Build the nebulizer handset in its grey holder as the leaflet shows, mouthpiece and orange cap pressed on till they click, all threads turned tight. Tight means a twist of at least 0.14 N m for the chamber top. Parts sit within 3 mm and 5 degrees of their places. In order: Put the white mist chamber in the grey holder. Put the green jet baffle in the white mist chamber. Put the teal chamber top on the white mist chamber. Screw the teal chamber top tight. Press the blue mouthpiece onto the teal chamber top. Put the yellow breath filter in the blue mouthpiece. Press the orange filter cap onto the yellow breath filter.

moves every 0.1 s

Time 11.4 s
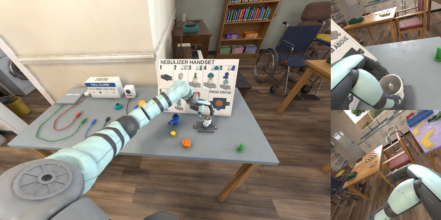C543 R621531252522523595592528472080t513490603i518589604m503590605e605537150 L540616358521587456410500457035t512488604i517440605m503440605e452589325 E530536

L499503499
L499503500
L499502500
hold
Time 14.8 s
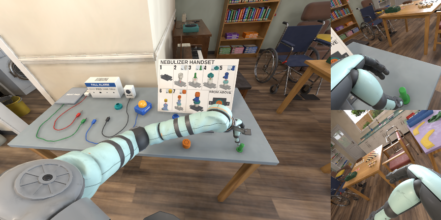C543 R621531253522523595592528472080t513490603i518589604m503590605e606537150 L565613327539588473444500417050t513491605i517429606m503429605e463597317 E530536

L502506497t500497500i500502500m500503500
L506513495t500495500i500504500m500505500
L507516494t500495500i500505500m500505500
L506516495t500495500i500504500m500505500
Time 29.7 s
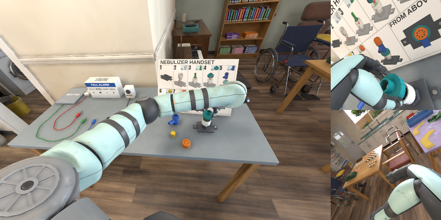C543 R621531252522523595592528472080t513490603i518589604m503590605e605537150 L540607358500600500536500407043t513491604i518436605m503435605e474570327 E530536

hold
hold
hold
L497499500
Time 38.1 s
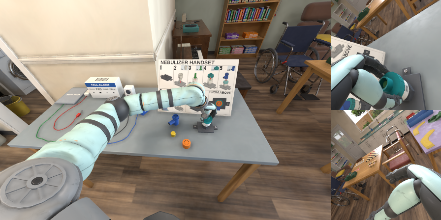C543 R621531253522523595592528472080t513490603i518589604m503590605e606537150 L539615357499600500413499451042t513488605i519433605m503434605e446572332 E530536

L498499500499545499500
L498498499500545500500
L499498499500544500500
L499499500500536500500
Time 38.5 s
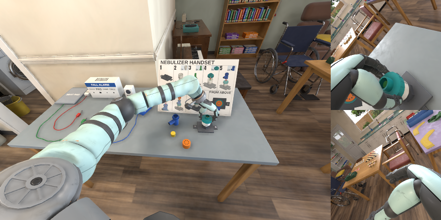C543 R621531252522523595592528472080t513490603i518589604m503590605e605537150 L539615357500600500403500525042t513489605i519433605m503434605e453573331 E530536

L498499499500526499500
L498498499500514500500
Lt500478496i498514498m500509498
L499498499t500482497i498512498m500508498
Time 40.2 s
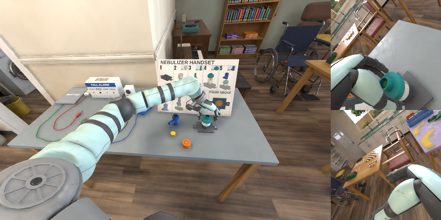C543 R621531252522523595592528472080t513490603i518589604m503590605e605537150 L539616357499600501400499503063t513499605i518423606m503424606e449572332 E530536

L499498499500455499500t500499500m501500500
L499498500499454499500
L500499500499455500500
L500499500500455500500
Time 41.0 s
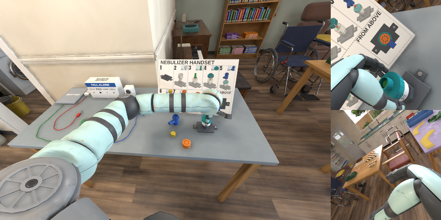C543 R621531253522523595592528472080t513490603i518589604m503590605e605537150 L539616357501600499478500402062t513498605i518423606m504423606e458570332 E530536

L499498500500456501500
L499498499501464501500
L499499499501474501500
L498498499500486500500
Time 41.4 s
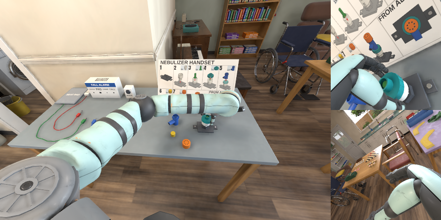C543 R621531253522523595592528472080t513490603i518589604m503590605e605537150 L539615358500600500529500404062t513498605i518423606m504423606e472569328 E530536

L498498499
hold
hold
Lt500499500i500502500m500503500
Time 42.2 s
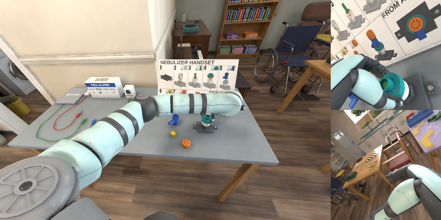C543 R621531253522523595592528472080t513490603i518589604m503590605e605537150 L539615358500600500536500407045t513491605i518433606m504434606e473569328 E530536

Lt500499499i500502499m500502499
Lt500488499i499506499m500504499
Lt501478497i499512498m500507498
L499499499500501500500t501475496i499514498m500508498
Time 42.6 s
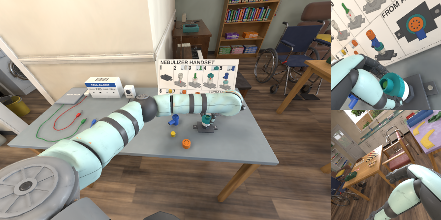C543 R621531252522523595592528472080t513490603i518589604m503590605e605537150 L539615358500600500536500407044t513490605i518434605m504434606e473569328 E530536

L499498499500509500500t502474494i500517496m500511497
L498498499500520500500
L498499500500532500500
L498499499500541500500t501475495i499517497
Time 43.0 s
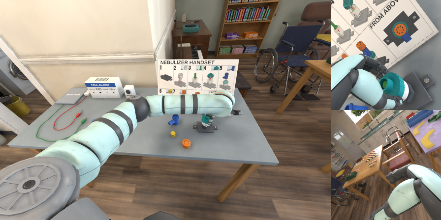C543 R621531253522523595592528472080t513490603i518589604m503590605e605537150 L539616357500600500499500400042t513490604i519435605m503435605e466570330 E530536

L498499499500545500500
L498499499499545499500
L498499499499545499500
L498499499500546500500
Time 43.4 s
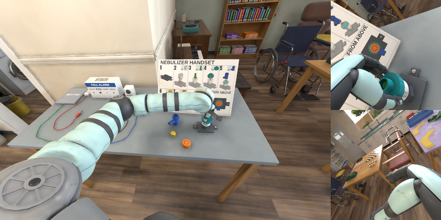C543 R621531252522523595592528472080t513490603i518589604m503590605e605537150 L539616357499600500435500424042t513490605i518435605m503435605e451571332 E530536

L498499499500546500500
L498499499499545499500
L498499500499545499500
L498499500499546500500
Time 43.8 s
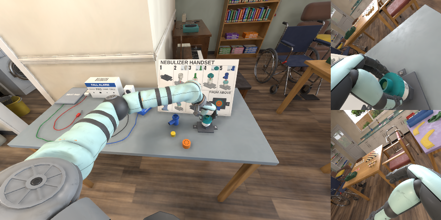C543 R621531252522523595592528472080t513490603i518589604m503590605e606537150 L539616357500600501401500483042t513490605i518435605m503435605e446571332 E530536

L498499500499545500500
L498499500499544500500
L498498500500536500500
L498498499500526500500
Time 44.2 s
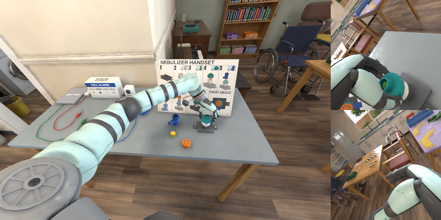C543 R621531252522523595592528472080t513490603i518589604m503590605e605537150 L539616357500600500407500537042t513490605i518435605m503435605e456572331 E530536

L498498499500514500500
Lt499482497i499512498m501508498
hold
hold
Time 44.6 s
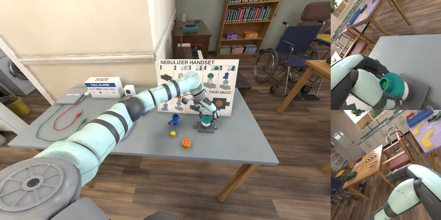C543 R621531252522523595592528472080t513490603i518589604m503590605e605537150 L539616357500600500412500548043t513490604i518435605m503435605e459572331 E530536

Lt499486499i499509499m501506499
L499498500t500495500i500503500m500502500
Lt501500500i500499500m500499500
L498499500t500501500i500499500m500499500
Lt500501500i500498500m500498500
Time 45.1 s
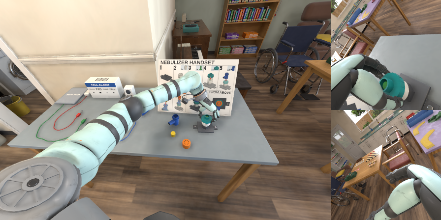C543 R621531252522523595592528472080t513490603i518589604m503590605e605537150 L539616357500600500412500548046t513492605i518433606m503433606e459572331 E530536

L498499499500499500500t500502500i500498500m500498500
L499499499500491500500t500505500i500495500m500494500
L499499500500480500500t500507500i500491500m500491500
L499498500501468500500t500505500i499493500
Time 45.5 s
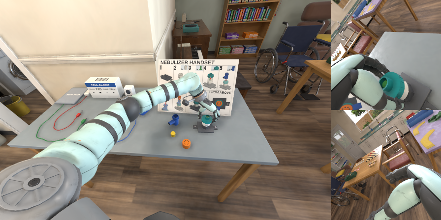C543 R621531252522523595592528472080t513490603i518589604m503590605e605537150 L539616357499600500406500534057t513496605i519427606m503427606e455572331 E530536

L499498499501459500500
L499498499500455499500t499500500
L499498499500455499500
L500499499500455499500
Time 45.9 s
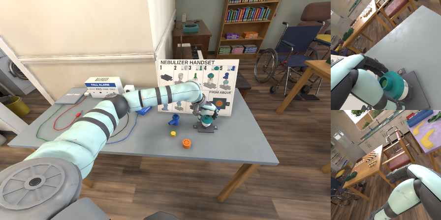C543 R621531252522523595592527472080t513490603i518589604m503590605e606537150 L539616357499600500405499470063t513499605i518423606m503423606e446569333 E530536

L500499499500454499500
L500498500500454500500
L500498501500454500500
L500498500500454500500
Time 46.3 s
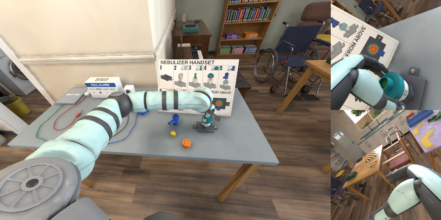C543 R621531253522523595592528472080t513490603i518589604m503590605e606537150 L539616357500600500446500416062t512498605i518423606m503423606e452568333 E530536

L499498500500454500500
L499499500500454500500
L499499500501456501500
L499498500500464501500
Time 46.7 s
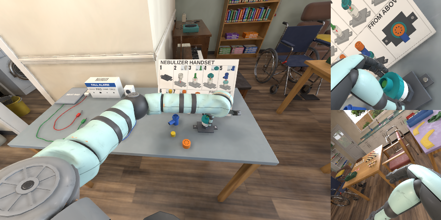C543 R621531253522523595592528472080t513490603i518589604m503590605e605537150 L539616358501600500512500401062t512498605i518423606m503423606e467568330 E530536

L498498500500474501500
L498498499500486501500
hold
hold
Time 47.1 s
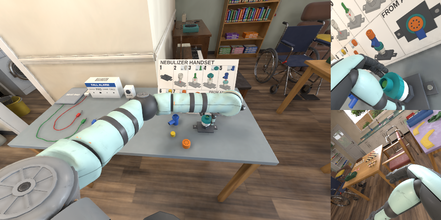C543 R621531253522523595592528472080t513490603i518589604m503590605e605537150 L539616358500600500536500407062t512498605i518423606m503423606e473567328 E530536

hold
L499499500t500499500i500502500m500503500
Lt500493500i500507500m500508500
Lt500490500i500511500m500512500
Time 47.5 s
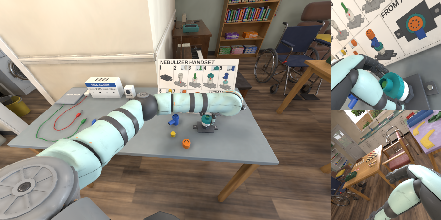C543 R621531253522523595592528472080t513490603i518589604m503590605e605537150 L539616358500600500536500407054t512495605i517428606m503428606e473567328 E530536

Lt500490500i500511500m500512500
Lt500490500i500510500m500506500
Lt500498499i500502499m501501499
Lt501488499i500506499m501504499
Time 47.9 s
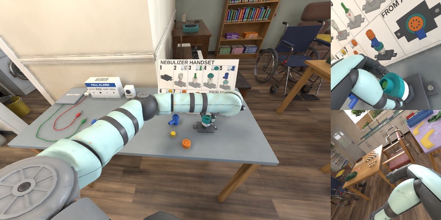C543 R621531253522523595592528472080t513490603i518589604m503590605e605537150 L539616358500600500536500407045t513492605i518434605m503434606e473567328 E530536

Lt501478497i500512498m501507498
L498498499500502500500t502475496i500514498m500508498
L498498499500510500500t502474495i499517497m500511498
L499499499500521500500m500511497
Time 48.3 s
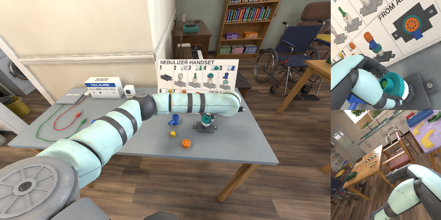C543 R621531253522523595592528472080t513490603i518589604m503590605e605537150 L539616358499600500525500403043t513490605i518434605m503434606e471568329 E530536

L499499499500534499500
L498499499500544499500e463503509
L498499499500548500500
L498499499500549500500
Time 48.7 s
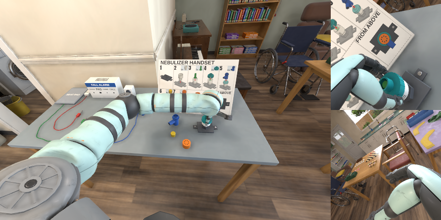C543 R621531253522523595592528472080t513490603i518589604m503590605e606537150 L539616357499600500469500405043t514490605i517434605m503435605e457569332 E530536

L498499499499549499500
L498499499499549499500
L498499499499549500500
L498499499499549500500t500474495
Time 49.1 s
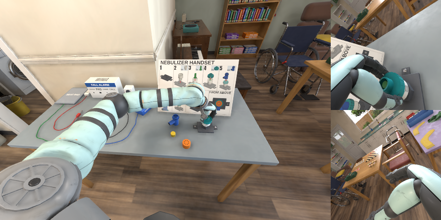C543 R621531253522523595592528472080t513490603i518589604m503590605e605537150 L539616357499600500408499460042t514490605i517434605m503435605e446569333 E530536

L498499500499549499500
L498498500499547499500
L498498500499540499500
L499499499500533500500t499475494
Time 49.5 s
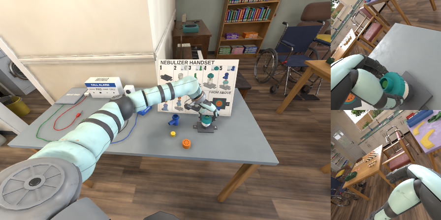C543 R621531253522523595592528472080t513490603i518589604m503590605e605537150 L539616357500600500403500524042t515489605i517434605m503435605e451571332 E530536

L499498499500526500500
L498498499500519500500
L498498499500514500500t496475494i501518496
L498498499500511500500
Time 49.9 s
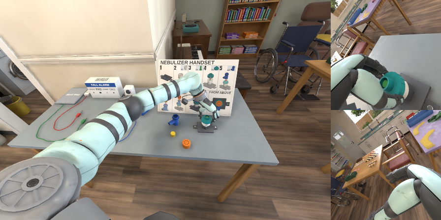C543 R621531252522523595592528472080t513490603i518589604m503590605e605537150 L539616357500600500413500549042t516489605i517434605m503435605e459571331 E530536

L498498499500507500500t494475494m501510498
hold
hold
hold
hold
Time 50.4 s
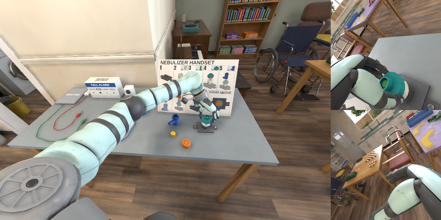C543 R621531252522523595592528472080t513490603i518589604m503590605e605537150 L539616357500600500415500552042t516489605i518434605m502435605e460571331 E530536

L498498500500504500500t493475494
L498498500500508500500
L498498499
L498498499500503500500t492476494m502510497
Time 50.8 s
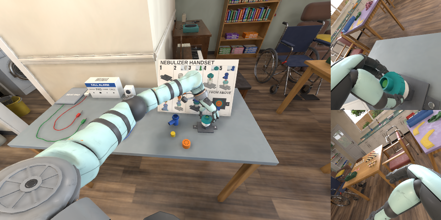C543 R621531252522523595592528472080t513490603i518589604m503590605e605537150 L539616357500600500418500557042t516489604i518434605m502435606e462571331 E530536

hold
hold
L498498499500493500500t494482497i499513498m501508498
L498497499500486500500t497494500i500505500m501503500
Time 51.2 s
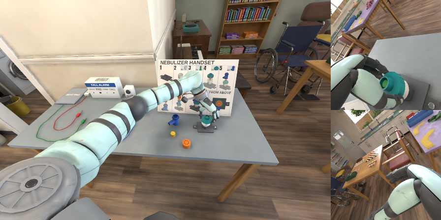C543 R621531252522523595592528472080t513490603i518589604m503590605e605537150 L539616357500600500417500556042t515489604i518434605m502435605e461571331 E530536

L498498499500490500500t501500500i500499500m500499500
L498499500t502501500i500499500m500499500
Lt502501500i500498500m500499500
Lt501502500i500498500m500498500
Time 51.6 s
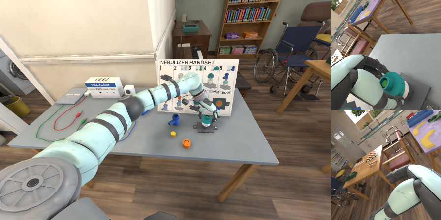C543 R621531252522523595592528472080t513490603i518589604m503590605e605537150 L539616357500600500411500545046t516491605i519431606m502433606e459571331 E530536

Lt500505500i500495500m500494500
Lt498509500i499490500m501489500
Lt497512500i499487500m501486500
Li499492499m501490499
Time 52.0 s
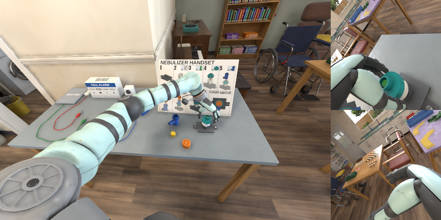C543 R621531253522523595592528472080t513490603i518589604m503590605e605537150 L539616357500600500411500546066t515500605i518421606m503422606e459571331 E530536

L499497499t498500499i500501499m501499499
L498486499t499496500
L495475500500499500500m500503500
L483470503500495500500
